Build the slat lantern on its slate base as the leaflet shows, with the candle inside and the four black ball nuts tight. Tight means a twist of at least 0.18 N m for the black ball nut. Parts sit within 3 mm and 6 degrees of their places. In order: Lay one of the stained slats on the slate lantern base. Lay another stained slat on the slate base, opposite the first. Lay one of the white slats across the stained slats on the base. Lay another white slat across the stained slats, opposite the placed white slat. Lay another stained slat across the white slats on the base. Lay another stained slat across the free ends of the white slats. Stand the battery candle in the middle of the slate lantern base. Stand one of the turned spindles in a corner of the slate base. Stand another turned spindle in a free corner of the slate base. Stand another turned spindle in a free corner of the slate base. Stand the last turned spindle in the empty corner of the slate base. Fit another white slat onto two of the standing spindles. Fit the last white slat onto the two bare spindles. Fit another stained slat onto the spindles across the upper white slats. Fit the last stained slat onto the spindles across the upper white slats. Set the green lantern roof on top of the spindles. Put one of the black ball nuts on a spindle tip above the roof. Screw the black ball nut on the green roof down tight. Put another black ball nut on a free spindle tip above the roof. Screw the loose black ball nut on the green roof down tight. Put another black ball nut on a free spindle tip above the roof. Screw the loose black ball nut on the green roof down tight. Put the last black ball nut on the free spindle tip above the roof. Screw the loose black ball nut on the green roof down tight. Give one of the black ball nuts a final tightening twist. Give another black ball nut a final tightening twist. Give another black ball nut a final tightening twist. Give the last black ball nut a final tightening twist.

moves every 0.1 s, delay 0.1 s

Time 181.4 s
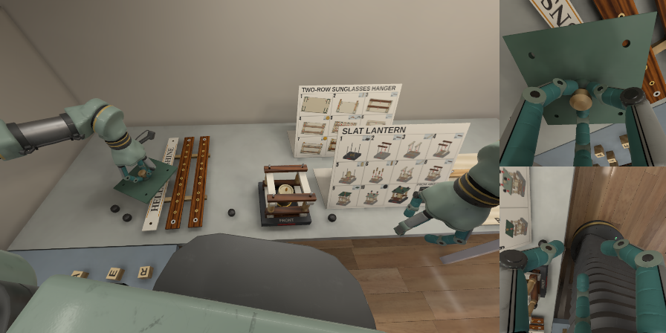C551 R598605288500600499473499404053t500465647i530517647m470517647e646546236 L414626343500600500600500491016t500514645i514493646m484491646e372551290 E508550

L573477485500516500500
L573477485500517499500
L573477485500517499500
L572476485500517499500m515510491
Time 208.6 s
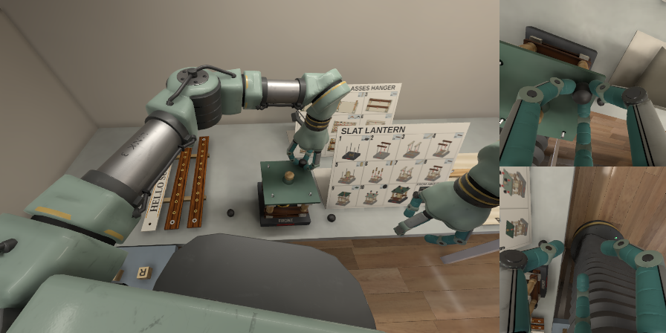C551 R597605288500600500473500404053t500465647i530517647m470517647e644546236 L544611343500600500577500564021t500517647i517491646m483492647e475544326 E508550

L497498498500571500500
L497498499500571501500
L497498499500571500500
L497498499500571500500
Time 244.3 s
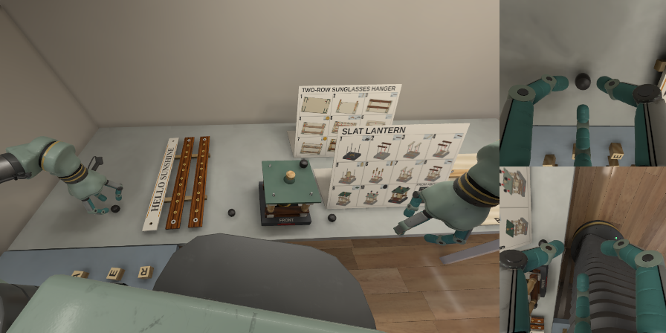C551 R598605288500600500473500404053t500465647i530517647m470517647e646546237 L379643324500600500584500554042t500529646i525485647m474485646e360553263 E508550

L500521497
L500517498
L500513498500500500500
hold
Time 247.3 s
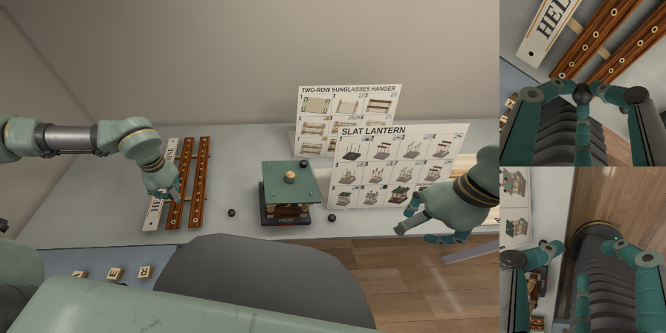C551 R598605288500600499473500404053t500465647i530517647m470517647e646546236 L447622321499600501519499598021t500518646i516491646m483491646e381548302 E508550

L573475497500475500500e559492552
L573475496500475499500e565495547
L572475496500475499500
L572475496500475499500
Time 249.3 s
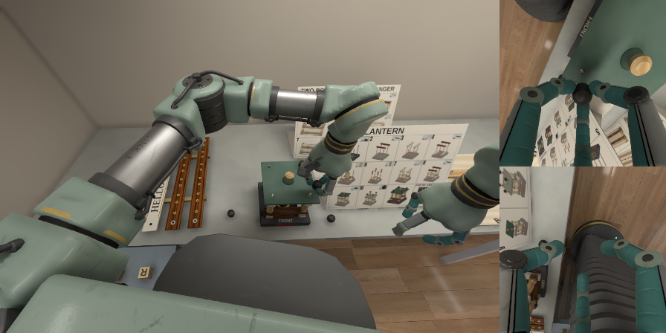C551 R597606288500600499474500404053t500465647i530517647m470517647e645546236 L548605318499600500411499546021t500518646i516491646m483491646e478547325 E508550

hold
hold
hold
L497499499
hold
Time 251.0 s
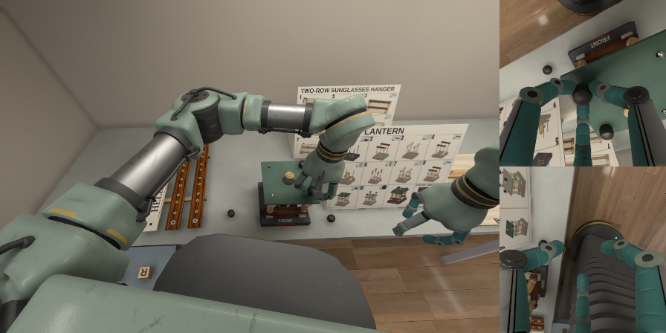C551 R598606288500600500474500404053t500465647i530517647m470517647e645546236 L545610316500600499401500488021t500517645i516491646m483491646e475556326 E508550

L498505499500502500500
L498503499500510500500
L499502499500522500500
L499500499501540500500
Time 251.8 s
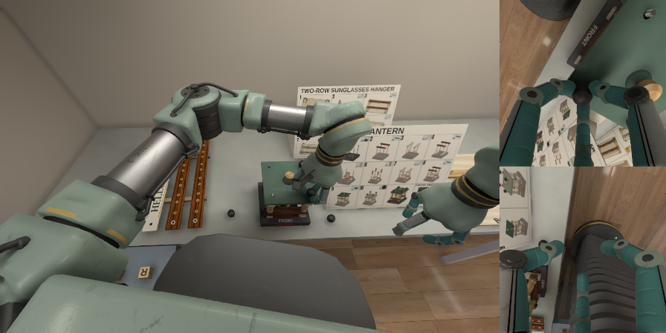C551 R598606288500600500473500404053t500465647i530517647m470517647e645546236 L545612316500600500417500556021t500517645i515490645m483491646e475551326 E508550

L499499499500568500500
L499500499500568500500
L499500499500568499500i485510492m517507492
L498500498500569499500e502491499
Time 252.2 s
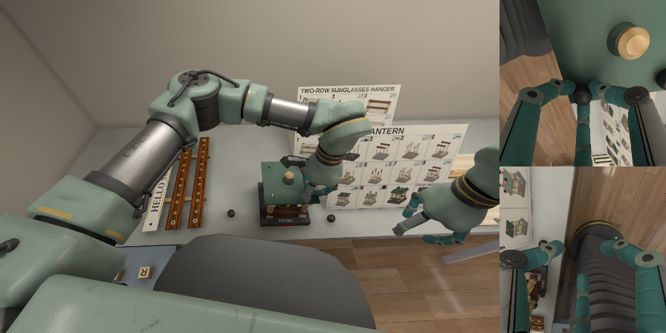C551 R598606288500600499474500404053t500465647i530517647m470517647e645546236 L545612316500600500484500599021t500517645i515490645m483491646e475544326 E508550

L498500498500569500500
L498500498500569500500
L498500498500568500500
L498500498500568500500
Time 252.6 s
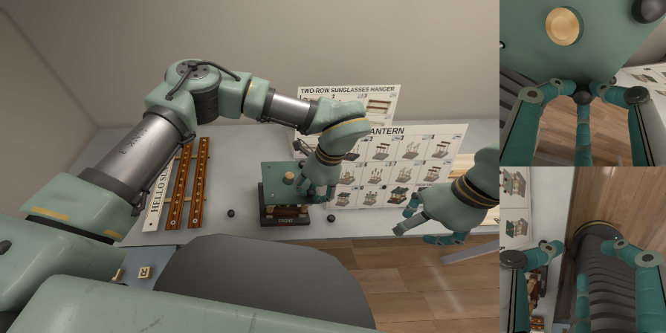C551 R598606288500600500473500404053t500465647i530517647m470517647e645546236 L545612316500600500562500579021t500518645i516491646m483491646e475540326 E508550

L498500498501568500500
L498500498500568500500
L497500498500568500500
L497500499500568500500
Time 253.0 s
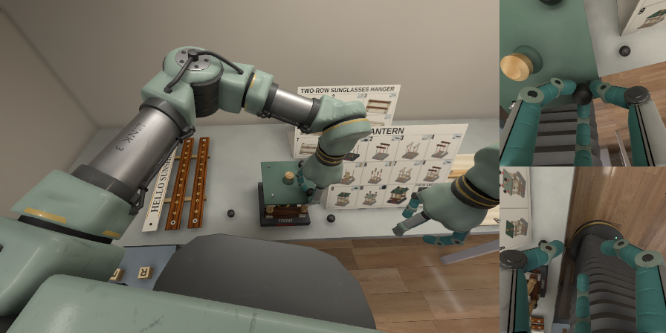C551 R597606288500600500473500404053t500465647i530517647m470517647e645546236 L545612316500600500600500509021t500518645i516491646m483491646e477536325 E508550

L497500499500568500500
L497500499500568500500
L497500499500568500500
L497500499500569500500
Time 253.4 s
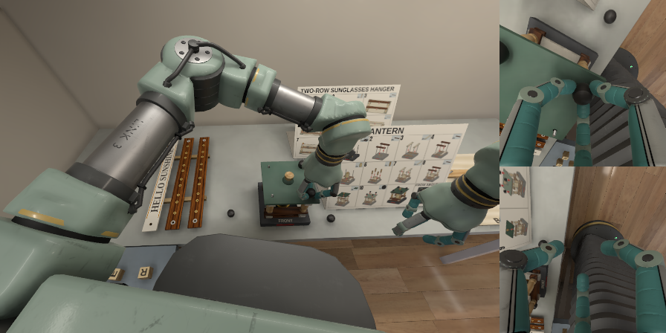C551 R597606288500600500473500404053t500465647i530517647m470517647e645546237 L545612316500600500574500433021t500518645i516491646m484491645e477533324 E508550

L497500499500569500500
L498500499500568500500
L498500499500568500500
L498500500500568500500
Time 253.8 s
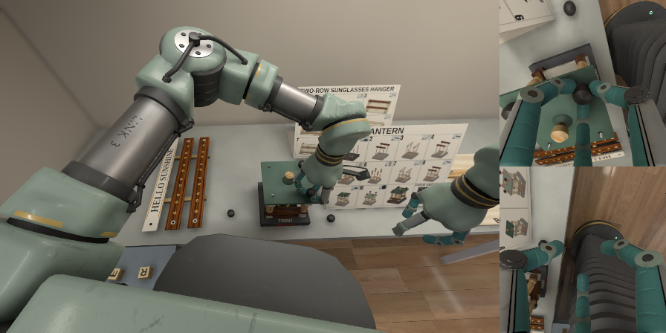C551 R597606288500600500473500404053t500465647i530517647m470517647e645546237 L545612316500600500512500401021t500518645i516491646m484491645e478531323 E508550

L498500500500567499500
L498500499500561499500
L498500499501552500500
L498500499501534500500
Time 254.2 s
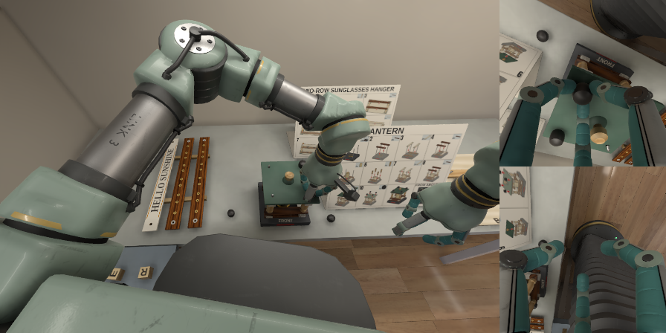C551 R598606288500600500474500404053t500465647i530517647m470517647e645546237 L545612316501600499437500422021t500518645i516491646m484491645e478529323 E508550

hold
hold
hold
hold
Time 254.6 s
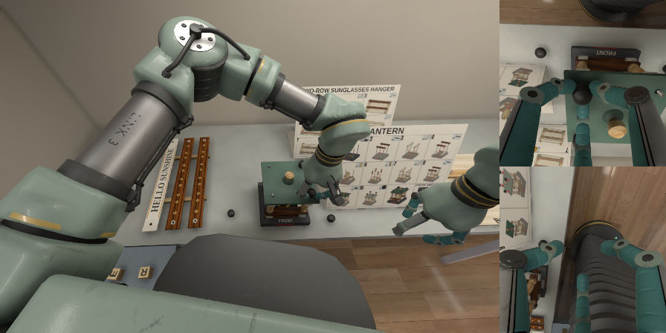C551 R598606288500600500473500404053t500465647i530517647m470517647e645546237 L545612316501600500417500444021t500518645i516491646m484491646e479528322 E508550

L498498499500495500500t500494497i492505496m508503496
L498497499500488500500t500499500i499500500m501500500
L498496499500469500500t500502500i501499500m499499500e499506502
L499497499500451500500t500503500i502499500m498500500
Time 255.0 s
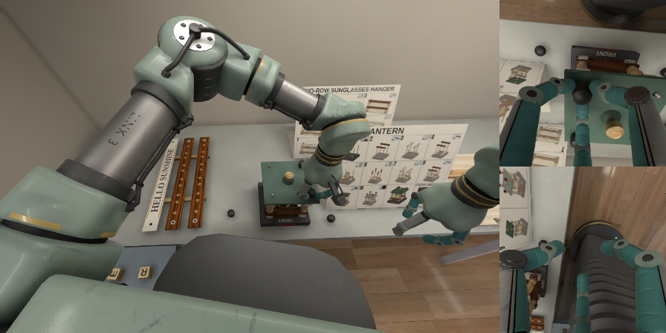C551 R598606288500600499473500404053t500465647i530517647m470517647e645546237 L545612316500600500425500433024t500519646i518490647m483489646e478528322 E508550

L499498499500438500500t500504500i502498500m497499500
L499498499500434500500m497499500
L499499499500433500500t500502500i502499500
L499499499500432500500t500502500i502499500m498499500
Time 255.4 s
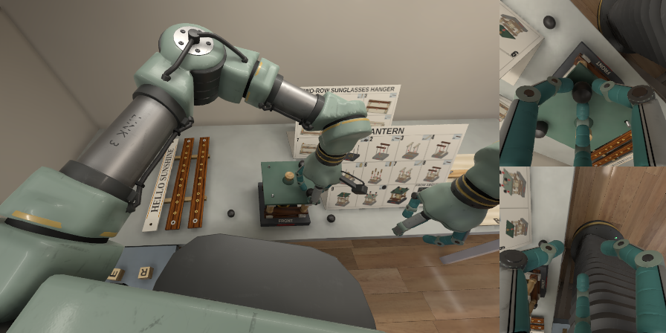C551 R598606288500600500473500404053t500465647i530517647m470517647e645546236 L545612316500600500482500402030t500522646i520489647m480489646e478530323 E508550

L499499499500432500500t500502500i502499500m498499500
L499498499500432500500t500502501
L498498499500432500500t500502501i501499500
L498499499500432500500
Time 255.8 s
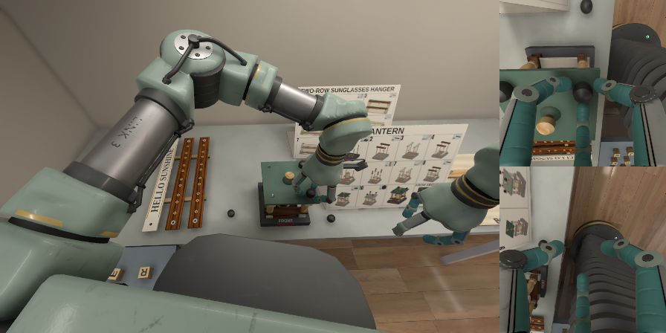C551 R598606288500600500473500404053t500465647i530517647m470517647e645546236 L545611316500600500567500426034t500525646i522488647m478488646e477532324 E508550

L498499499500432500500
L499499499500432500500
L499498499500432500500
L499499499500432500500e497514503
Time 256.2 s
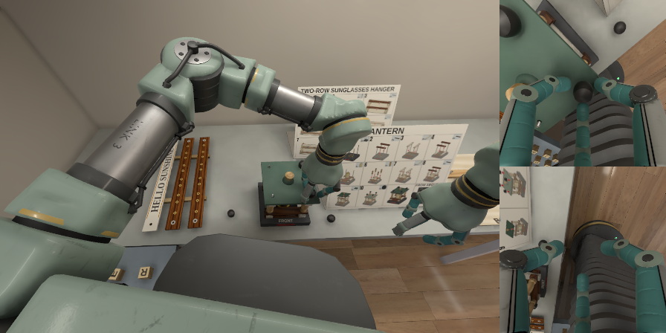C551 R598606288500600500473500404053t500465647i530517647m470517647e645546236 L545612316500600500600500499035t500525647i522487647m478487646e477535324 E508550

L499499499500432500500
L498499499500432500500
L499499499500432500500
L499499499500432500500
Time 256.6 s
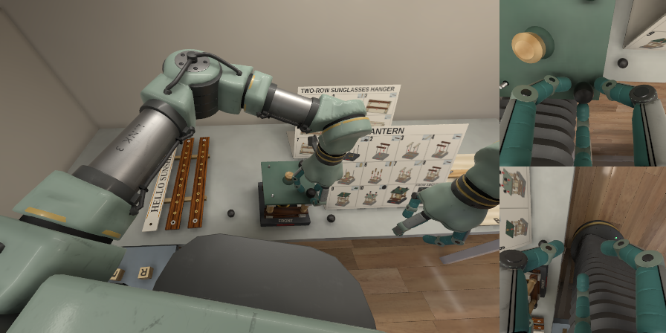C551 R598606288500600499473500404053t500465647i530517647m470517647e645546236 L545611316500600500569500572035t500525647i522487647m478487646e476539325 E508550

L499499498500432500500
L499499499500432500500
L499498499500433500500
L499499499500433500500
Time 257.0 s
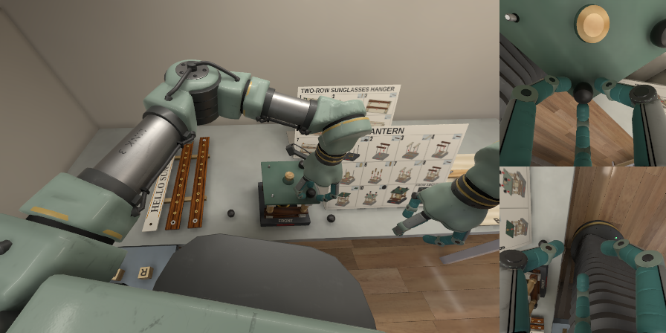C551 R598606288500600500474500404053t500465647i530517647m470517647e645546236 L545611316501600500505500600035t500525647i522487647m478487646e475543326 E508550

L498498499500432500500
L498499499500432500500e500520501
L499499499500432500500
L499499499499433500500
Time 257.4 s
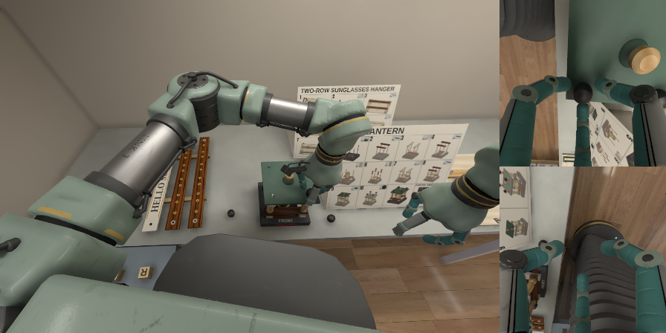C551 R598606288500600500473500404053t500465647i530517647m470517647e645546236 L545611316501600500424500565035t500526647i522487647m478488646e475550326 E508550

L499499499499439500500
L499499499500449500500
L498499499500467500500
hold
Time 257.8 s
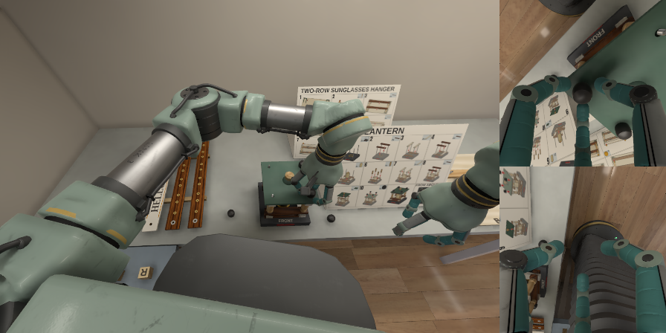C551 R598606288500600500473500404053t500465647i530517647m470517647e645546236 L545611316500600500400500506035t500526647i522487647m478488646e475555326 E508550

hold
hold
L499499499
Lt500496500i496502500m503501500
Lt500495500i491505500m509505500
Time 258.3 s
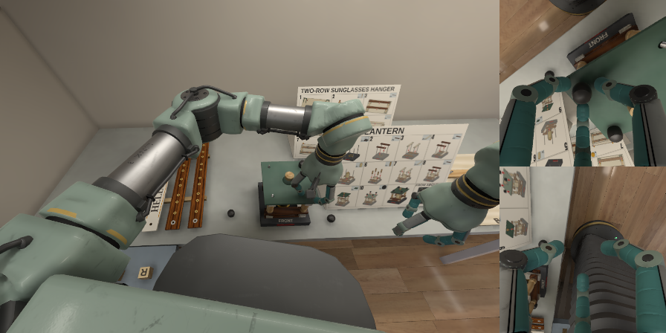C551 R598606288500600500473500404053t500465647i530517647m470517647e645546236 L545611316501600500400501502035t500525647i522487647m478488646e475555326 E508550

L499499499500501500500t500495500i496502500
Lt500495500i495503500m504502500
L499498499500503500500t500495500i500500499m499499500
L498499498500511500500t500498499i496502498m504502498
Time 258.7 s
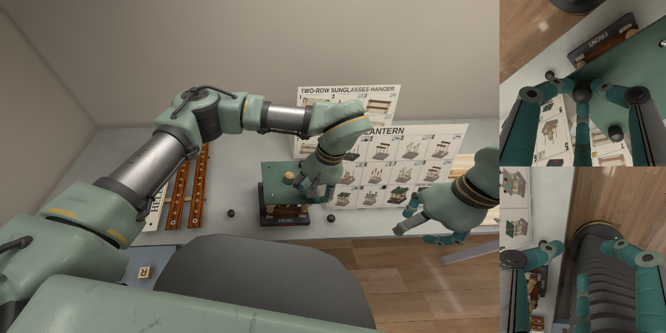C551 R598606288500600500473500404053t500465647i530517647m470517647e645546236 L545611316500600499400500504024t500519647i518490647m482490647e475555326 E508550

L499499499500523500500t500495497i490505495m511506495
L499499499500541500500t500493496i487507494m514508493
L499498499501557500500i489507495m514507494
L499498499501567499500m513505494
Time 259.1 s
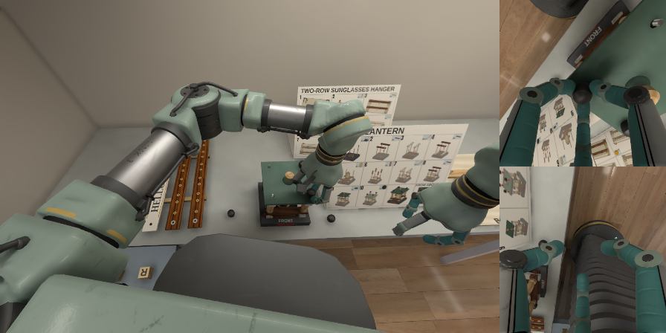C551 R598606288500600499474500404053t500465647i530517647m470517647e645546236 L545612316500600500410500544022t500518646i516490646m483492647e475551326 E508550

L498498499500571499500t500493497i489507495m514505494
L498498499500572500500t500491496i487507494m516506493
L498498499500572500500t500490496i486508493m517506492
L498498498501572500500t500490495i486509492m518507491
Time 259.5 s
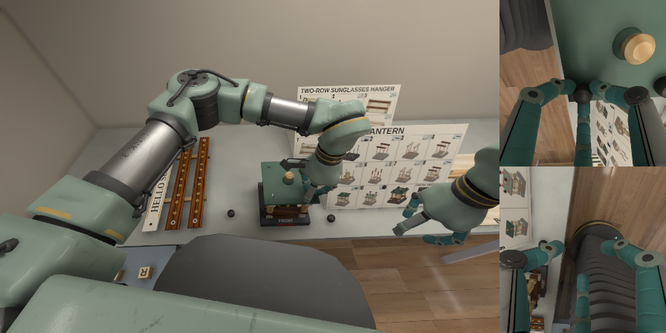C551 R598606288500600499473500404053t500465647i530517647m470517647e645546236 L545612316500600499474501597021t500518646i516491646m483492647e475545326 E508550

L498498498501572500500
L498498498500572500500
L498498499500572500500e503490498
L498498499500572500500
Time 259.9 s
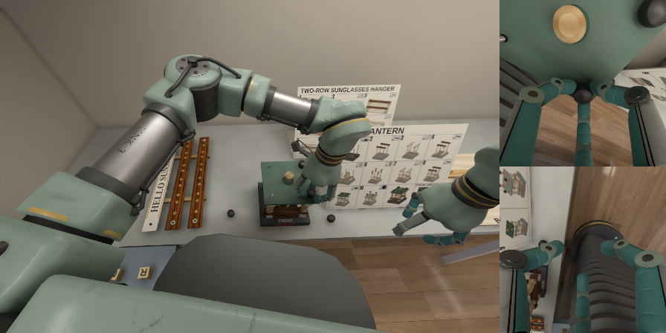C551 R597606288500600500473500404053t500465647i530517647m470517647e645546236 L545612316500600500557500582021t500519646i516491646m483492646e476540325 E508550

L498498499500572499500t500489495i486508493m518505491
L498498499500572499500
L498498499500572499500
L498498499501572500500
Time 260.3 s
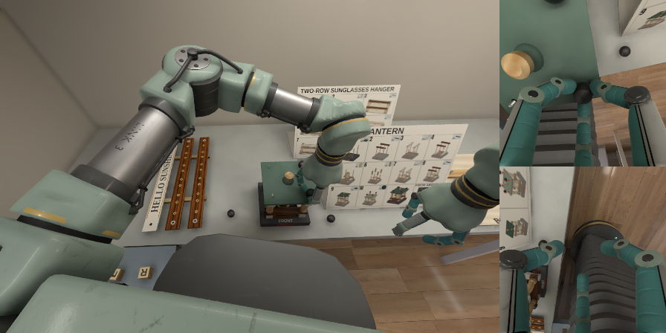C551 R597606288500600500473500404053t500465647i530517647m470517647e645546236 L545612316500600499600500510021t500519646i516492646m484492646e476536325 E508550

L498498499501572500500
L498498499501572500500
L498498499500572500500
L498498499500572500500
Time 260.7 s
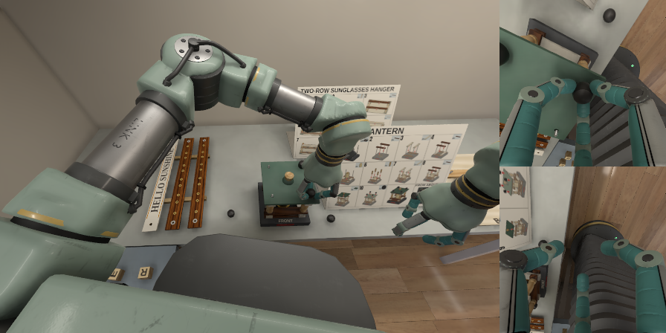C551 R597606288500600500473500404053t500465647i530517647m470517647e645546236 L545612316500600500579500439021t500519646i517492646m484492646e477533324 E508550

L498498499500572500500
L498498499500572499500
L498498499500572500500i484507492m517506492
L498498499500572500500
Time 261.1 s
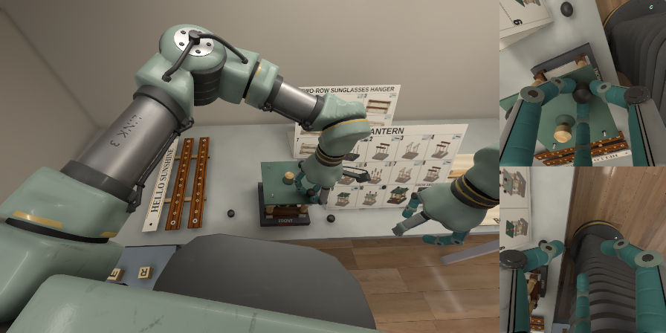C551 R597606288500600499473500404053t500465647i530517647m470517647e645546236 L545612316501600500494500400021t500518646i517492646m484491646e478530323 E508550

L498498499500571500500
L498498499500565500500
L498498499500555500500
L498498499500536500500
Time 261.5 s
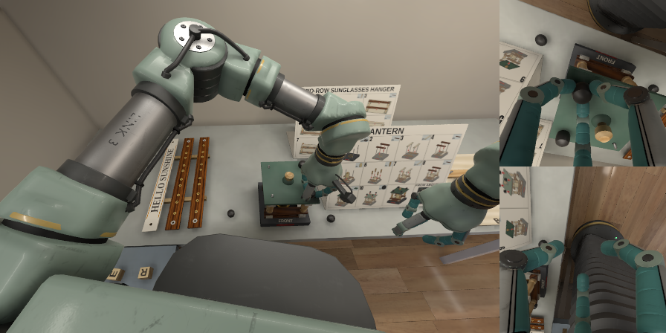C551 R597606288500600500473500404053t500465647i530517647m470517647e645546236 L545612316500600500425500434021t500518646i517491646m484491646e478528322 E508550

Lt500492497i486506494m515505493
Lt500494498i489505495m513504495
Lm513504494
hold
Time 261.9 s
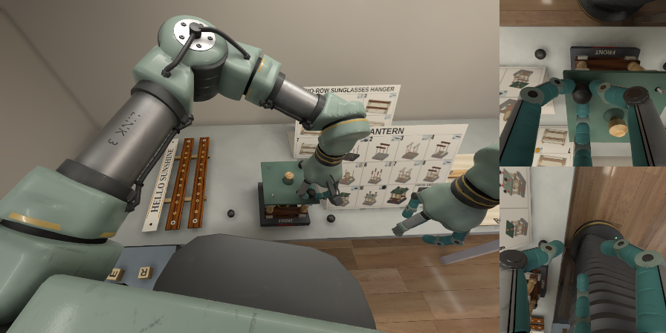C551 R597606288500600500473500404053t500465647i530517647m470517647e645546236 L545612316500600500415500447022t500518646i517490647m484490647e479528322 E508550

Lt500495498i491504496m510503496
L499499499500496500500t500498499i497502499m504501499
L499499499500489500500t500501500i501500500m499500500
L499499499500470500500t500502500i502499500m498499500e500508502
L499499499500451500500t500503500i502498500m497499500
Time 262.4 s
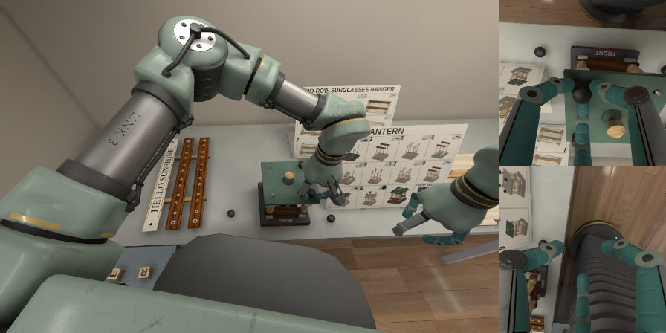C551 R598606288500600500473500404053t500465647i530517647m470517647e645546237 L545612316500600500423500436025t500520646i519490647m482490647e479528322 E508550

L499499499500438500500t500504500i503497500m496498500
L499498499500433500500t500505500i503497500m495497500
L499498499500432500500t500504500
L499499499500432500500m498499499
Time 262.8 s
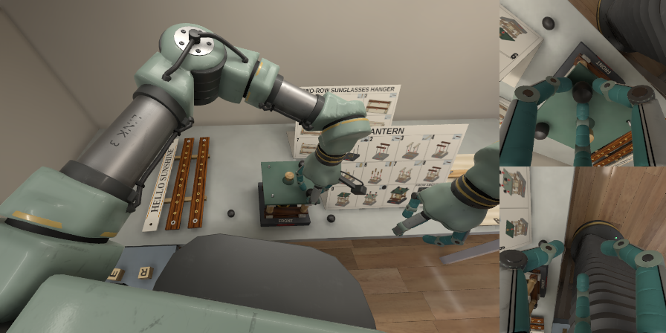C551 R598606288500600499473500404053t500465647i530517647m470517647e645546236 L545612316500600499490499401035t500525646i522487647m478487647e478530323 E508550

L498499499500432500500
L498499499500432500500t500501500
L499498498500432500500
L499499499500432500500
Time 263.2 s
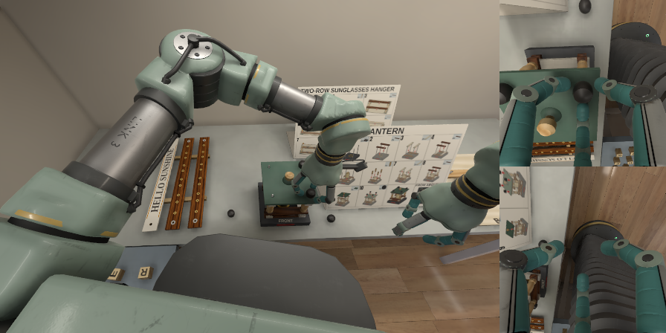C551 R598606288500600500473500404053t500465647i530517647m470517647e645546236 L545612316500600500566499425036t500526646i522487647m478487646e477532324 E508550

L499499499500431500500
L499499499500431500500
L499498499500431500500e500512502
L498499499500432500500
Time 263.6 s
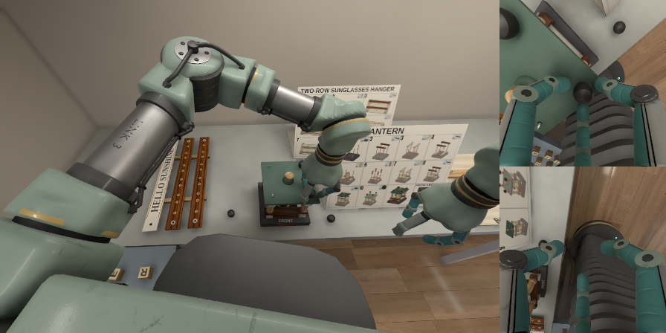C551 R598606288500600500473500404053t500465647i530517647m470517647e645546236 L545612316500600500600499497036t500526646i522487647m477487646e477535324 E508550

L498499499500432500500
L498498499500432500500
L499499499500432500500
L499499499500432500500
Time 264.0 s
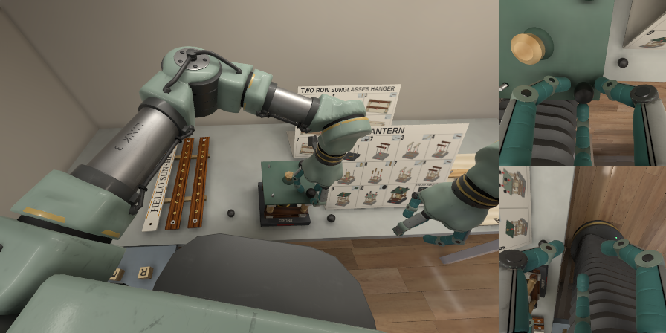C551 R598606288500600500473500404053t500465647i530517647m470517647e645546236 L545611316501600500570500571036t500526646i522487647m477487646e476538325 E508550

L499499499500432500500
L499499498499432500500e499517502
L499499499499432500500
L499499499500432500500
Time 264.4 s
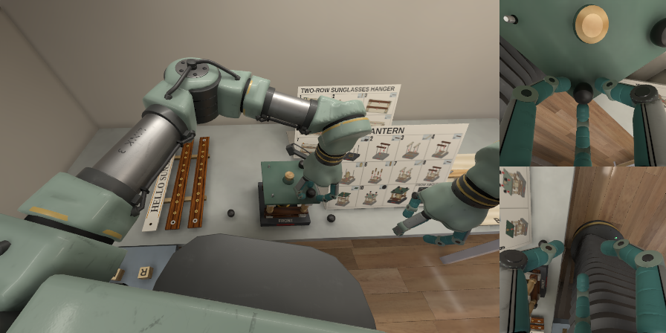C551 R598606288500600500473500404053t500465647i530517647m470517647e645546236 L545612315501600499496501600036t500526646i522487647m477487646e475544326 E508550

L499499499500431501500
L499499499500431500500
L499498499500432500500
L498498499500433500500
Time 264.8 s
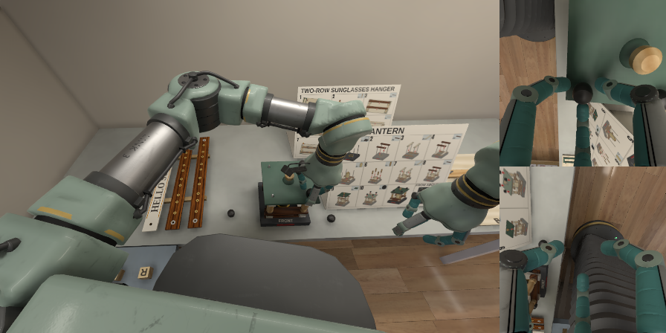C551 R598606288500600500473500404053t500465647i530517647m470517647e645546236 L545612316500600500424500565036t500526646i522487647m477487646e475549326 E508550

L498498499500439500500
L498499499500448500500
L499499499500467500500
L499499499500484500500
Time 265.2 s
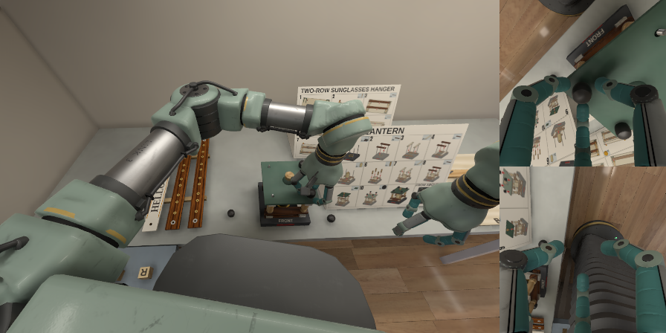C551 R598606288500600500473500404053t500465647i530517647m470517647e645546236 L545612316500600500400500506036t500526646i522487647m477487646e475553326 E508550

hold
hold
hold
Lt500492500i495504499m506504500
L499499499500501500500t500489500m509505500
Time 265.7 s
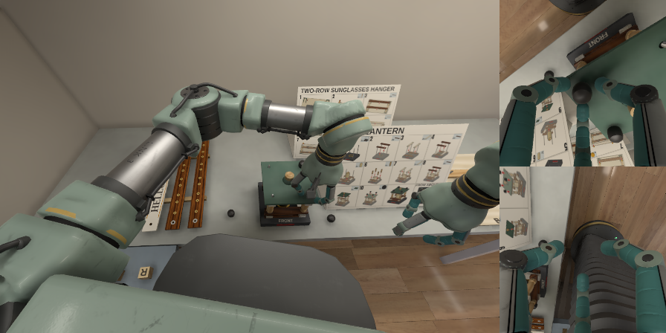C551 R598606288500600500473500404053t500465647i530517647m470517647e645546236 L545612316500600500400500502035t500525646i522487647m478488646e475553326 E508550

L499499499500502500500t500493500
L499499499500504500500t500495500i496502500m504502500
L499499498500511500500t500497499i498501500m503501499
L499499498500522500500t500493497i492504497m508505496
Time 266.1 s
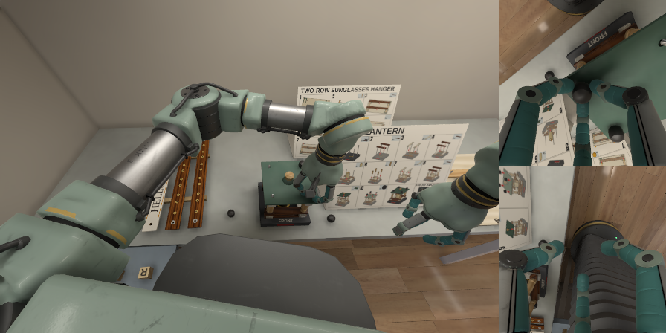C551 R598606288500600500473500404053t500465647i530517647m470517647e645546236 L545612316500600500400500507024t500519647i518489647m483490647e475553326 E508550

L499499498500541500500t500489494i487508493m514508492
L499499499500557500500t500487494i486509492m516509491e501490500
L499498499500567499500m517508491
L499498499500571499500t500490495i490508494m514506493
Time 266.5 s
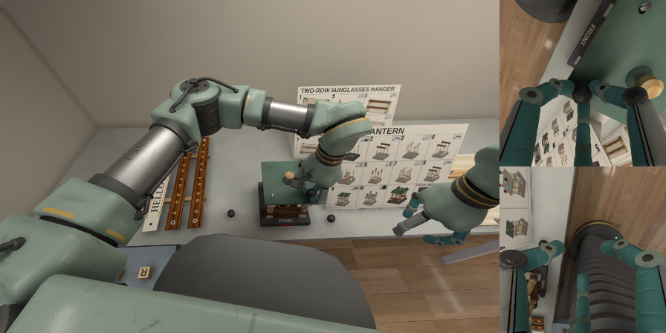C551 R598606288500600499473500404053t500465647i530517647m470517647e645546236 L545612316500600500415500553021t500517646i516490646m483492646e475550326 E508550

L498498498500572499500t500489495i489509494m515506493
L498498498500573500500t500488494i488510493m516507492
L498498498501572500500
L498498498501572500500
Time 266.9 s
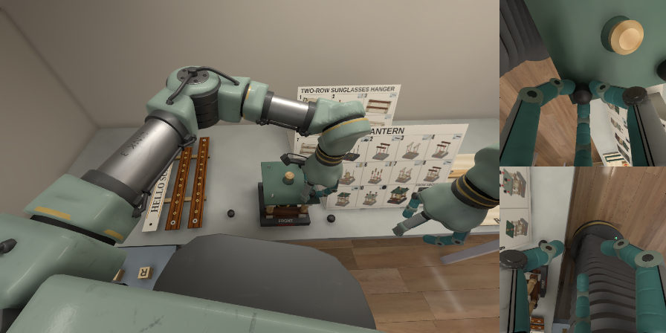C551 R598606288500600499473499404053t500465647i530517647m470517647e645546236 L545612316500600500496500600021t500518646i516490646m483492646e475543326 E508550

L498498498500572500500
L498498498500573500500
L498498498500572500500
L498498499500572500500
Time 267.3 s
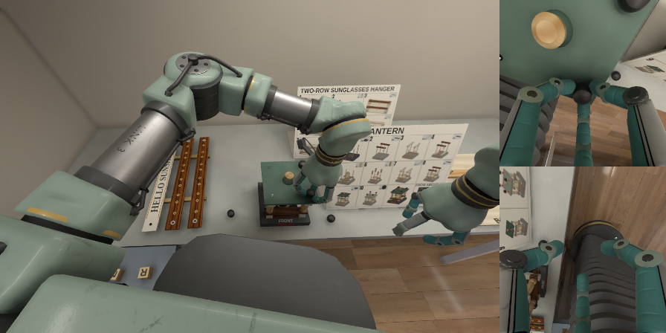C551 R597606288500600499473500404053t500465647i530517647m470517647e645546236 L545612316500600500574500567021t500518646i517491646m483492646e476538325 E508550

L497498499500572500500
L497498499500573500500
L497498499500572499500i488509493m516506492
L498498499500572499500
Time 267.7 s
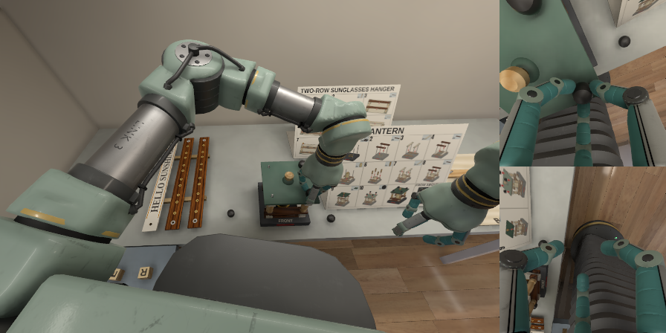C551 R597606288500600500473500404053t500465647i530517647m470517647e645546236 L545612315500600500599500487021t500518646i517491646m484492646e477534324 E508550

L498498499500572499500
L498498499501573500500
L498498500501572500500
L498498500501572500500
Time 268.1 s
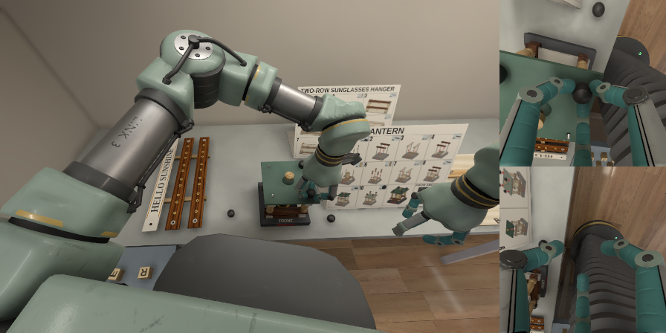C551 R597606288500600500474500404053t500465647i530517647m470517647e645546236 L545612315500600500563500422021t500518646i517491646m484491646e477532324 E508550

L498498500500572500500e502499499
L498498500500573500500
L499498499500573500500
L499498499500571499500
